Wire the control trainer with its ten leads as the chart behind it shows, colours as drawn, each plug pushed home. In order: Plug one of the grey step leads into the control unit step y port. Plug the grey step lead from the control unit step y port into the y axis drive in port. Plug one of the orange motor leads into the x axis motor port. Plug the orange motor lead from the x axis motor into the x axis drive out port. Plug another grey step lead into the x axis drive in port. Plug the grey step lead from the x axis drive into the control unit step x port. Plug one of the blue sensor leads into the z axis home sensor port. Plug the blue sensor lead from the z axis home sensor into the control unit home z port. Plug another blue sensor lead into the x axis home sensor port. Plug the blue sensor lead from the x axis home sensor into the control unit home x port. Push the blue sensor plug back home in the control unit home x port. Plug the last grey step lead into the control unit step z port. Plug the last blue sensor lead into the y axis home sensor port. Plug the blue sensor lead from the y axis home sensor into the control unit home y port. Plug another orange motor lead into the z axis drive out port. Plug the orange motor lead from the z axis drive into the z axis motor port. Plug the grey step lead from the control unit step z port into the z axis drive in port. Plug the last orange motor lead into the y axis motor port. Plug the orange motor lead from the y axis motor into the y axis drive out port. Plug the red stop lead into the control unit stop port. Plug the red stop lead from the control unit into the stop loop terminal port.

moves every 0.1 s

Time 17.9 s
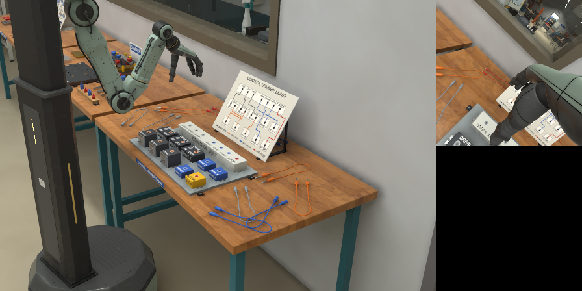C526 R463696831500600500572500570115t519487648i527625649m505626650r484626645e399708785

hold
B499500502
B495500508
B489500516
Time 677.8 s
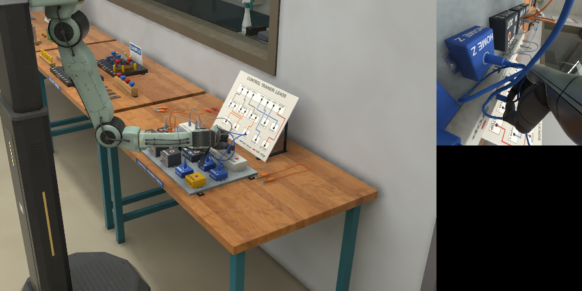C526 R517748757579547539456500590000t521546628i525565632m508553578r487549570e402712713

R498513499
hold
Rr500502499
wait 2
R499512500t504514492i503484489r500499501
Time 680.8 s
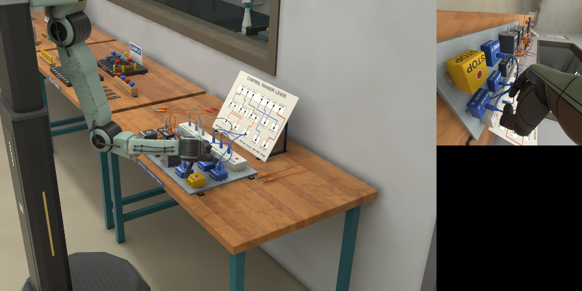C526 R499744721569555547443500582008t522537628i524576631m508553590r487548580e399712703

R512516496
R510513502
R510510506
R509507507
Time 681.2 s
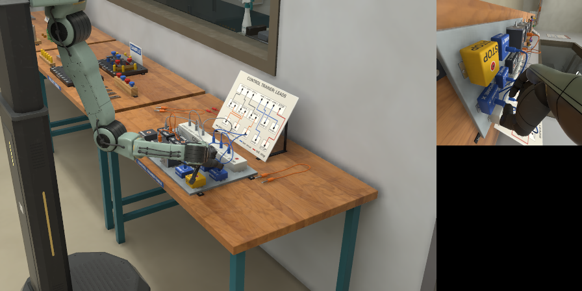C526 R503749722569555547444500583008t522537628i524576631m508553590r487548580e404711702

R508504506
R508502504
R507501504
R504501503
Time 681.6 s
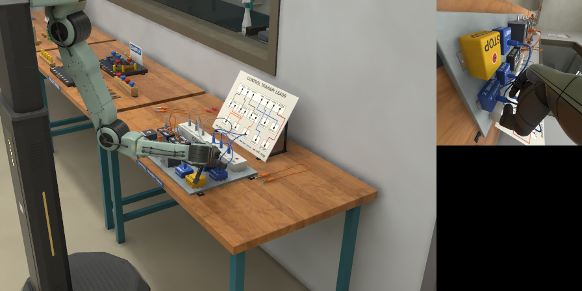C526 R506750724569556547444500583008t522537628i524576631m508553590r487548580e406710702

R502500502
R501500501
hold
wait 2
Rt500502500i501496500
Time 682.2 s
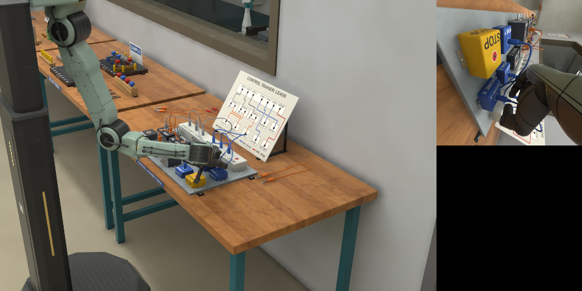C526 R507750724569556547444500583008t522537628i524576631m508553590r487548580e407710702

Rt500504500i501495500
Ri501495500
Ri500495500
Rt500502500i500495500
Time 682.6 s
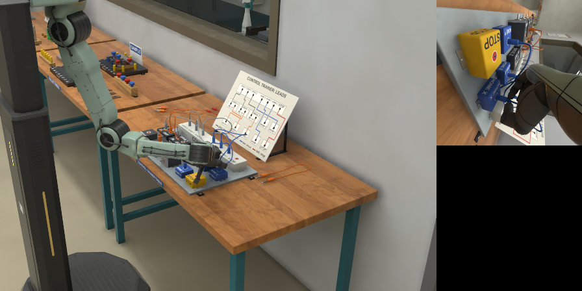C526 R507750724569556547444500583001t523541628i524569631m508553590r487548580e407710702

Rt499502500i500495500
Rt500503500i501495500
Rt500504500i500500499
Rt500504500i500501499
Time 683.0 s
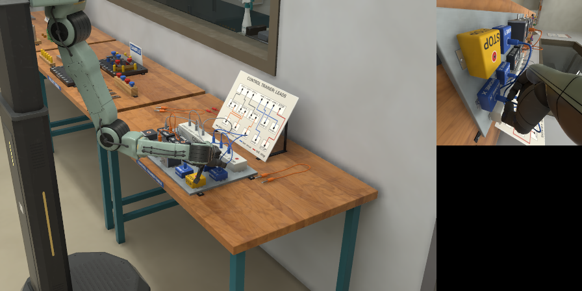C526 R507750724569556547444500583000t522544629i525567631m508553590r487548580e406710703

Rt501505497i501493496m500500498r500500498
Rt502510494i503486493m500499496r500500496
Rt501509495i502487494
R500501500t501509495i501487493m500500496r500500496
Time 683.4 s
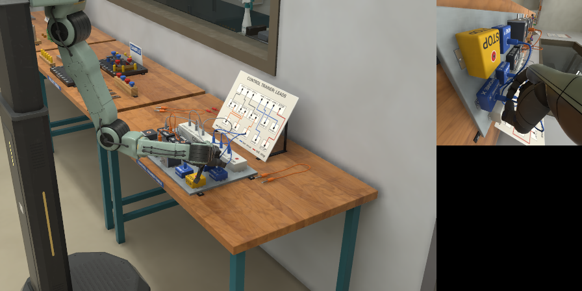C526 R507750724569555547444500583000t523545628i527566632m508552587r487548577e407710703

R500503499t501510495i500486492m500500496r500500497
R500504500t502511495i503486492m500500496r500500497
R499506500t502513493i502484490m500500496r500501497
R499509500t502515493i502483489m500500496r500501497
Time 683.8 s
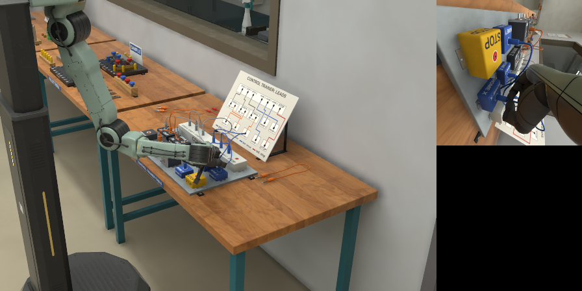C526 R507751724569555547444500583000t521546627i525565631m508552581r487549573e407710703

R499510500t504515492i504482489m500500496r500501497
R498511500t504515492m500500497r500501497
R498512500m500501498r500501497
hold
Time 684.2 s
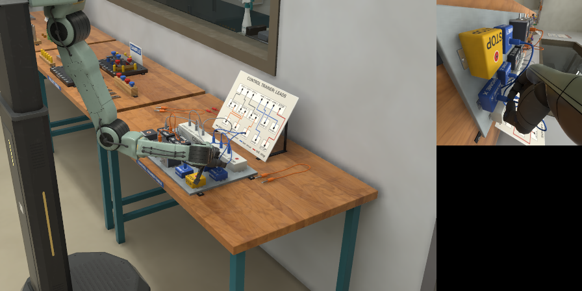C526 R507751725569555547444500583000t520546627i525565631m508553577r487550568e407710703

R499512500m500502498r500502499
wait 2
Rt504513494i503485491m500499501r500499501
Rt503503498i501496495m500499506r500498505
R499511500t503492501i499509499m500500509r500499507
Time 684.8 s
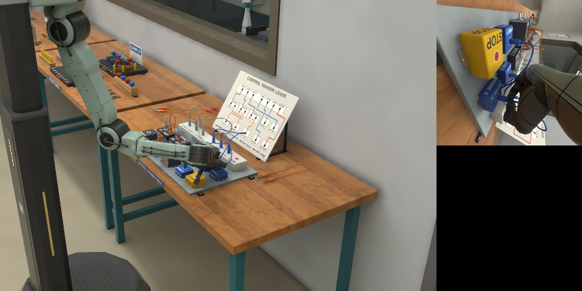C526 R507751724569555547444500583000t520546626i525567630m508553579r487550571e407710703

Rt502487503i498513500m500499512r500498509
Rt502487504i498513501r500498508
Rt501492501
Rt501498499i500502500
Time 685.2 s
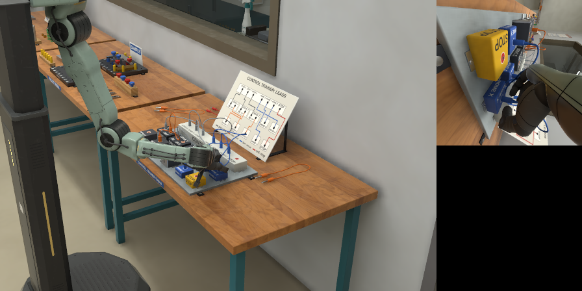C526 R507754724569556547444500583015t522532629i523581630m508552589r487548580e407710703

Rt500501499i500499500m499500501
R500500500
R500498500i500499500
R500497500t500501500
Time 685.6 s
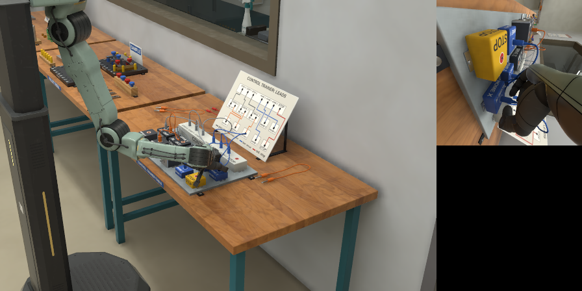C526 R507753724569556547444500583013t522533629i523579630m507552590r487548580e406710703

R500496501m501500500
R500495500
R500495499
R498496498
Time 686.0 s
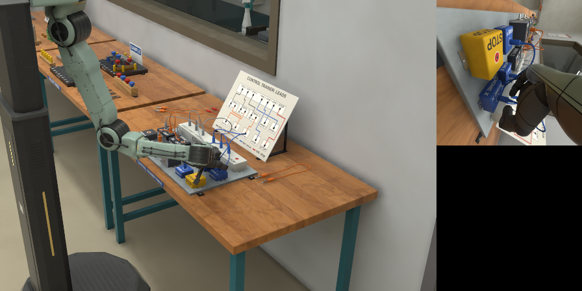C526 R507751724569556547444500583013t522534629i523579630m508552590r487548580e406710703

R495496497
R491494495
R489491493
R487487491
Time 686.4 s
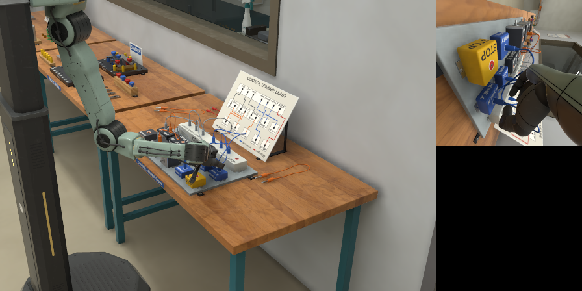C526 R503748722569556547444500583013t522534629i523579630m508552590r487548580e404711703

R487482491
R488476493
R491469494
R494464495
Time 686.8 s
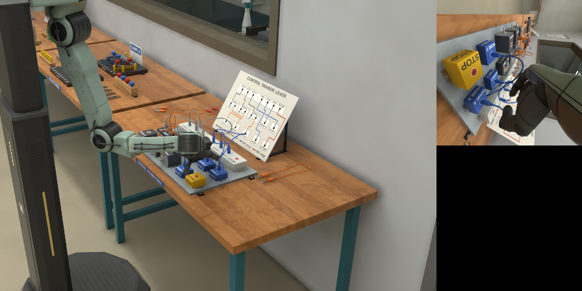C526 R498736718569556546444500583013t522534629i523579630m508552590r487548580e400712703

R498462496500500501500
R501465496500501503500
R505470494499503505500
R507478493499504507500
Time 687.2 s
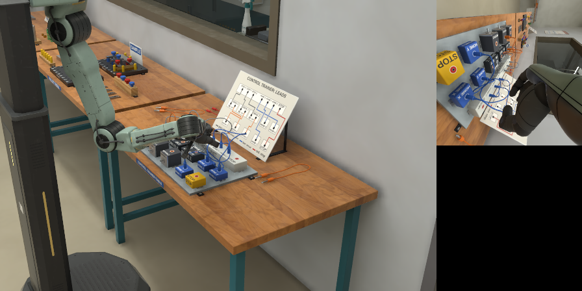C526 R498722716567560543447499585013t522534629i523579630m508552590r487548580e404711701

R508486493499504507500
R507492493499504506500
R505496495499503505500
R502499497
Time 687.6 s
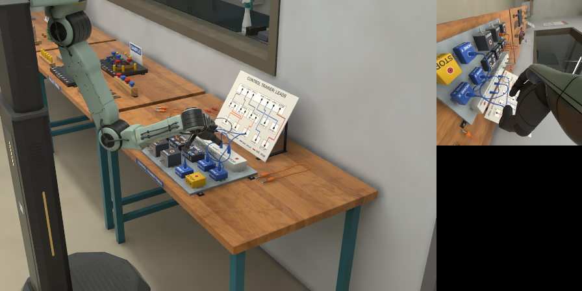C526 R501719713564566539451496587013t522534629i523579630m508552590r487548580e409709698

hold
hold
hold
B503500500
B512500500
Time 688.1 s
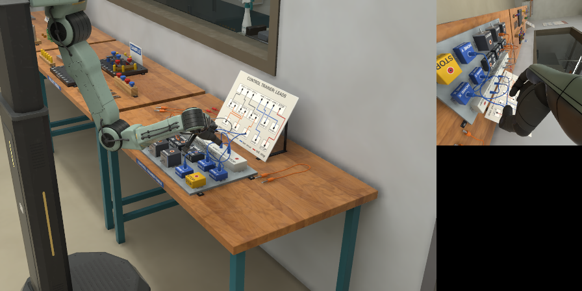C526 R501719713564566539451495587013t522534629i523579630m508552590r487548580e410709699

B524500500
R503501502499500501500 B535500500
B544500500
R502501501 B550500500
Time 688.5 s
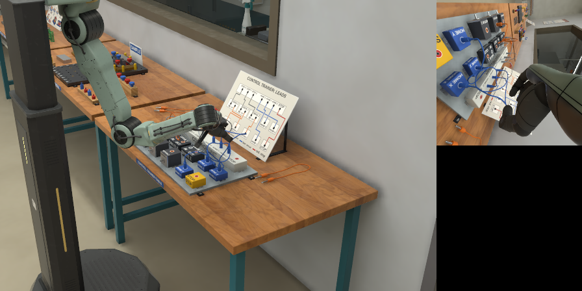C526 R513719721563567538452496587013t522534629i523579630m508552590r487548580e422709706

B554500500
B554500500
B551500499
B545500499
